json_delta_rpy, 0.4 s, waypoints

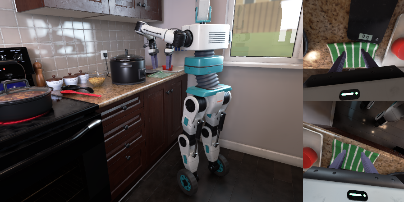R 409 50 987, 11 1 -99, -59 81 -6, 61. L 509 123 986, -5 -10 -99, 59 -81 5, 62. Base. Camera -963 1103 1226, 81 -51 -31, -54 -84 -3

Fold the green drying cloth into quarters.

{"right": {"position": {"x": 4.3, "y": 13.9, "z": -8.7}, "rotation": {"roll": 3.0, "pitch": 1.2, "yaw": -7.6}}, "left": {"position": {"x": 0.9, "y": -7.1, "z": -8.6}, "rotation": {"roll": 2.1, "pitch": 2.3, "yaw": -7.7}}, "base": {"forward": -0.1, "left": 0.0, "turn_left": 0.0}}
